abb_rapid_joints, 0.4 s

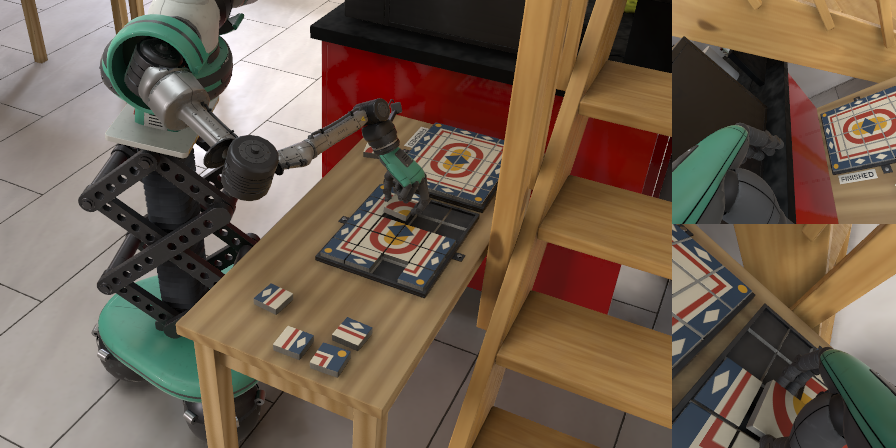R joints 73 38 -76 99 39 -86 78, 556 -137 48, -12 -1 -99, 94 -33 -11, 51, tips 16 13 124, 23 79 125, 6 79 126, -10 43 56, -22 41 51. L joints 85 61 -33 114 72 -107 39, 478 275 382, 0 0 -100, -100 0 0, 96, tips 15 12 123, 21 -106 124, 4 -106 125, -13 -107 122, -28 -104 102. Torso joints 211. Camera 624 -1619 1081, -12 79 -60, 99 15 1
T_ROB_R: MoveAbsJ [73.0,38.5,-76.2,99.5,38.8,-85.8,77.8], vmax, fine, tool0;
T_ROB_R: g_MoveTo 50.5;
T_ROB_R: Set_thumb [15.6,13.2,124.3];
T_ROB_R: Set_index [23.5,78.8,125.2];
T_ROB_R: Set_middle [6.3,78.6,125.5];
T_ROB_R: Set_ring [-9.8,43.1,56.2];
T_ROB_R: Set_little [-21.9,41.3,51.3];
T_ROB_L: MoveAbsJ [84.5,60.7,-33.0,114.3,72.3,-106.8,39.1], vmax, fine, tool0;
T_ROB_L: g_MoveTo 96.0;
T_ROB_L: Set_thumb [15.1,12.0,123.1];
T_ROB_L: Set_index [21.1,-105.7,124.2];
T_ROB_L: Set_middle [4.0,-106.2,125.3];
T_ROB_L: Set_ring [-12.5,-106.9,121.5];
T_ROB_L: Set_little [-28.1,-104.4,102.2];
Set_torso [211.1];

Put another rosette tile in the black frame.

T_ROB_R: MoveAbsJ [72.4,37.4,-76.8,97.5,38.3,-85.4,77.1], vmax, fine, tool0;
T_ROB_R: g_MoveTo 35.6;
T_ROB_R: Set_thumb [17.4,37.1,120.3];
T_ROB_R: Set_index [22.5,67.9,123.5];
T_ROB_R: Set_middle [6.1,66.6,122.6];
T_ROB_R: Set_ring [-9.9,43.3,56.1];
T_ROB_R: Set_little [-21.4,40.9,51.9];
